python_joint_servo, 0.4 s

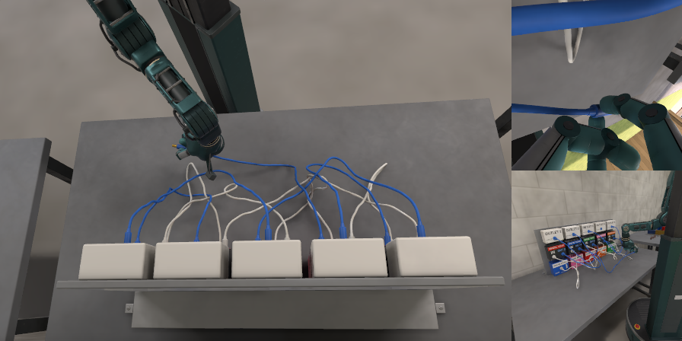R joints -82 -1 88 -1 -88 143, 168 194 858, 33 -59 -74, 36 -65 67, 21, tips 0 29 106, 11 6 152, -12 7 152. Torso joints 835. Base. Camera 243 693 1799, -16 -30 -94, -69 72 -11
arm.servo_j([-1.439, -0.023, 1.535, -0.025, -1.544, 2.502])
arm.gripper.move(0.021)
arm.move_thumb(0.000, 0.029, 0.106)
arm.move_index(0.011, 0.006, 0.152)
arm.move_middle(-0.012, 0.007, 0.152)
torso.move(0.835)
base.move(0.000, 0.000, 0.000)

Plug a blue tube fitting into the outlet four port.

arm.servo_j([-1.426, -0.029, 1.566, -0.002, -1.558, 2.470])
arm.gripper.move(0.017)
arm.move_index(-0.008, -0.005, 0.140)
arm.move_middle(0.009, -0.005, 0.139)
